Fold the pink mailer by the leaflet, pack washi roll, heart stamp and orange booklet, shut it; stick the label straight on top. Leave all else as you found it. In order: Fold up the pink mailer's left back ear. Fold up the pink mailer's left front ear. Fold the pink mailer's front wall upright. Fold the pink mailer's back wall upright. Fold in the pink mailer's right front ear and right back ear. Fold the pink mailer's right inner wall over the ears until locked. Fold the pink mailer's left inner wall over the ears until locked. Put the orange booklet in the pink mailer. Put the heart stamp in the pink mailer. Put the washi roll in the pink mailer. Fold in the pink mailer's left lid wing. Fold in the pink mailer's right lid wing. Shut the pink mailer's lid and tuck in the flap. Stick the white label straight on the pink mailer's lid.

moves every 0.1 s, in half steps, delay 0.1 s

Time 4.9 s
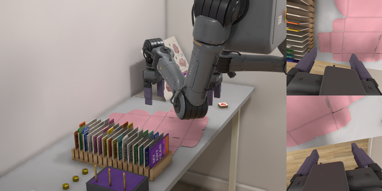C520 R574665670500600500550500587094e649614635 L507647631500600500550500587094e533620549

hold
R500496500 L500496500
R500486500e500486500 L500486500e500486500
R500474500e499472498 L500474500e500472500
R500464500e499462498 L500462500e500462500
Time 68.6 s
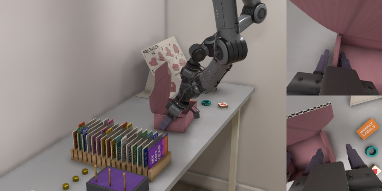C520 R547669713475596515556502583071e633577737 L516689660446582517538506592032e572586591

R542500530495536497500 L513438494494498474500
R532504536495536497500 L518422490493500467500
R523510538495534497500 L517420486493502467540
R511516542495536497500 L511446486498514478540
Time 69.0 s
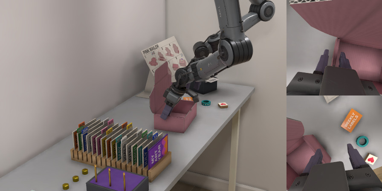C520 R555669720482597516577504564071e641574733 L518674658463592514538502592032e574584582

R502522547493536495500 L505476483502528493540
R500524547493534495500 L505492481503536500540
R500524547495534497500 L503494482504536502540
R499524550495536497500 L506494482506536501538
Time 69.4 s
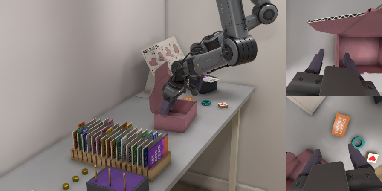C520 R556674732490598515593503538077e640576721 L520668654473594522560498580070e575581570

R498526548493536495500 L506494482504538502500
R498524548495534497500 L506494482504538502500
R498526548495534497500 L505494483506536501500
R500542541496530495500 L506494482506536501500
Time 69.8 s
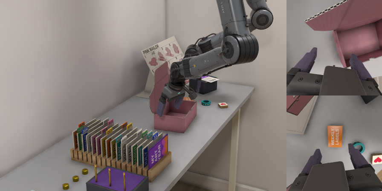C520 R556679741496599513599502515077e635579714 L521667650478593531578497563094e573578562

R498558533497524497500 L505492481505536503500
R500542518499514498500 L503492482504536502500
R499514506 L502494483506536501500
L500496484506538501500
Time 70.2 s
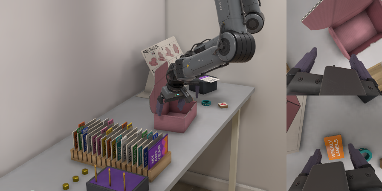C520 R556688747500599511600500499077e625583711 L522665646488591540594496535094e566574553

R500500500500500500500 L502496483504538502500
L496496483504536502500
L495498484506536501500
L490498485506536501500
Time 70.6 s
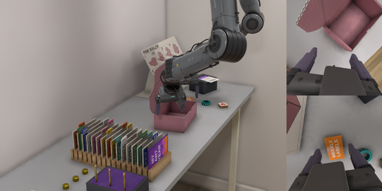C520 R556688747500599511600500499077e625583711 L522664642499589545600497507094e557572549

L489498486504536502500
L487500487504536502500
L484500487504536502500
L484500487504538502500
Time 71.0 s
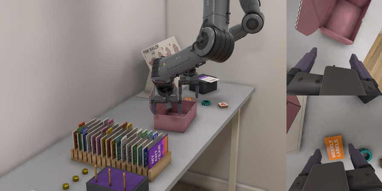C520 R556688747500599511600500499077e625583711 L519664640509588547598499483094e550571548

L484500487504536502500
L490500490503522500500
hold
hold
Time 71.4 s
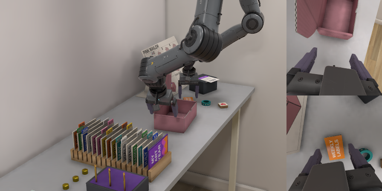C520 R555688747500599511600500499077e625583711 L517664637518587546593500462094e541570549

hold
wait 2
R502500499
R500500497 L500500503
hold
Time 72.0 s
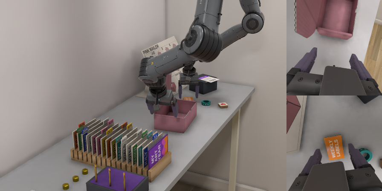C520 R556688747500599511600500499077e625583711 L517664637518587546593500463094e541570549

R499500498 L498500501
hold
hold
R500512500
R500524500e489502509
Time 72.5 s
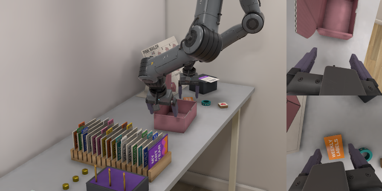C520 R556688747500599511600500499077e625583711 L517664638518587546593500463094e541570549

R500524500e488502510
R500518500e489502506
R500512500
hold
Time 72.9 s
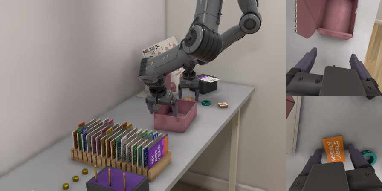C520 R556693746500599511600500499077e622584713 L517664638518587546593500463094e541570550

hold
R500498500500500500464
hold
hold
hold
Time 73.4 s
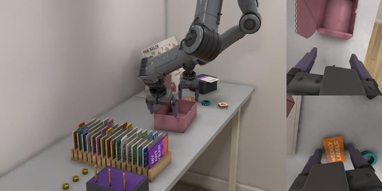C520 R555693746500599511600500499077e622584713 L517664638518587546593500463094e541570550

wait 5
R500502500500500500490
hold
hold
hold
hold
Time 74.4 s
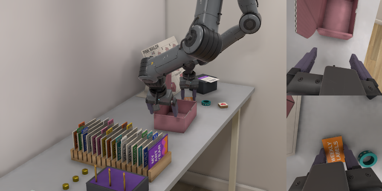C520 R555693746500599511600500499049e622584713 L517664638518587546593500463094e541570550

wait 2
R502476499
R500450497500498500500
R500440484500484500500
R499438464500470500500
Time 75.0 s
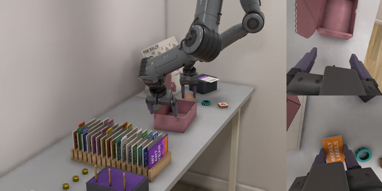C520 R556686746500599511600500502049e625583712 L517664638518587546593500463094e541570550

R500446440500464500500
R499456426500464500500
R498460419500464500500e536482535
R498462419499464498500e527486545
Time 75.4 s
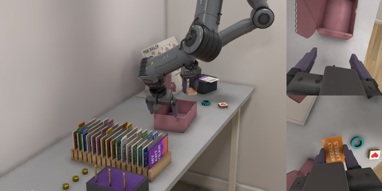C520 R555674732497599511596500529049e636578715 L517664638518587546593500463094e541570550

R493468418499464498500
R483476419498462501500
R474488418498462501500
R467496416500464500500
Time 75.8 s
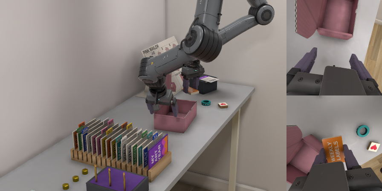C520 R553668714494599509584500555049e638577726 L517664638518587546593500463094e541570549

R463498417500464500500
R461498418499464498500
R463498417499464498500
R465498415500464500500
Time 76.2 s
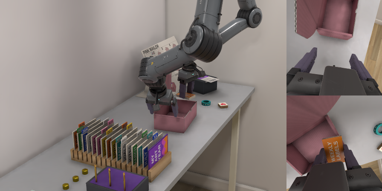C520 R545668695492599507565500576049e626581731 L517664638518587546593500463094e541570549

R463498417498464501500
R460500416497464500500
R451514418499472498500
R445530429500484500500
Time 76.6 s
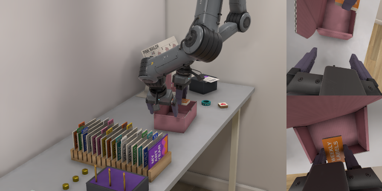C520 R535669675491599505541500591049e608586724 L517664638518587546593500463094e541570549

R459554456
R482576484500498500500e464502462
R497584500
R500578503498500501500
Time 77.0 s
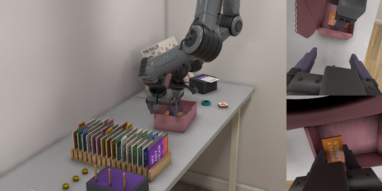C520 R529684669491599505538499593049e598587715 L517664638518587546593500463094e541570549

R502556499
R500532500500500500511
R501512502500500500500
R501502502
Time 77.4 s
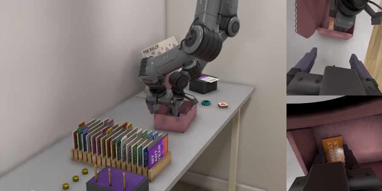C520 R529692669490599504538500593049e595587711 L517664638518587546593500463094e541570549

hold
hold
hold
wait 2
R502456499
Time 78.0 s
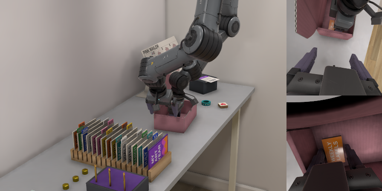C520 R529693669490599504538500593060e595587711 L517664638518587546593500463094e541570549

R504414499
R510400502
R513406510500500500506
R527440543500494497500
